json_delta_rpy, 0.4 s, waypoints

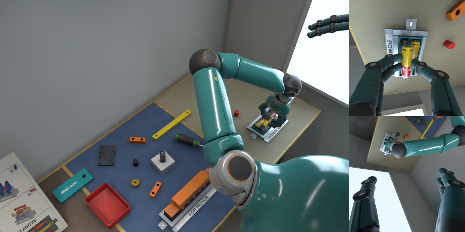R 372 -22 1291, 43 37 -82, 3 91 42, 126, tips 0 -75 146, 12 74 147, -12 74 147. L 467 39 861, 23 3 -97, 62 76 17, 16, tips 0 17 146, 12 -16 147, -12 -16 147. Base. Camera -329 355 1766, 66 4 -75, 7 -100 0

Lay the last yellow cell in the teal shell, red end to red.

{"right": {"position": {"x": -0.3, "y": 0.5, "z": 0.4}}, "left": {"position": {"x": -0.9, "y": -0.3, "z": -4.4}, "rotation": {"roll": -0.2, "pitch": -0.1, "yaw": -0.2}, "grip": 0.01, "thumb": {"thumb_x": 0.0, "thumb_y": -8.6, "thumb_z": -2.9}, "index": {"index_x": 0.0, "index_y": 6.9, "index_z": -2.1}, "middle": {"middle_x": 0.0, "middle_y": 6.8, "middle_z": -2.1}}, "base": {"forward": 0.2, "left": 0.0, "turn_left": 0.0}}
